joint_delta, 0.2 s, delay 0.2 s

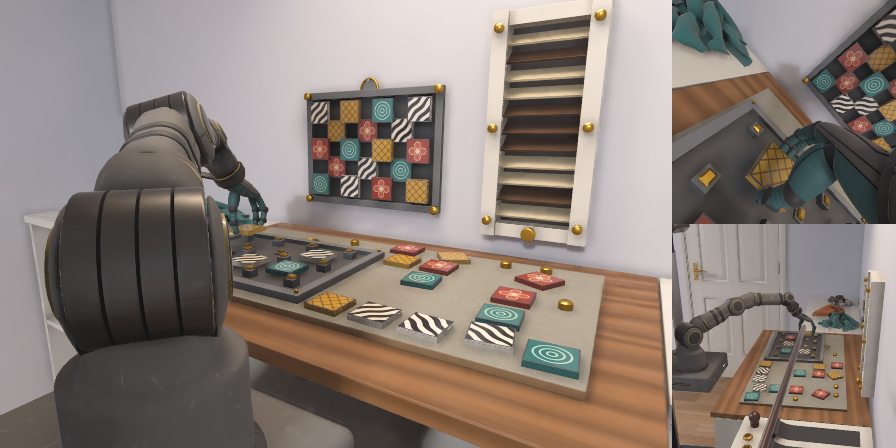R joints -51 64 -18 36 -13 55 51, 566 407 67, 1 0 -100, 100 0 1, 51, tips 12 6 104, 18 70 105, 4 70 105. Torso joints 478. Base. Camera -114 -268 270, 82 53 -21, 54 -84 -1

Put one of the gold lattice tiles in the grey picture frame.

R509558502445502499509485t501515499i499491499m500496499 B500500500
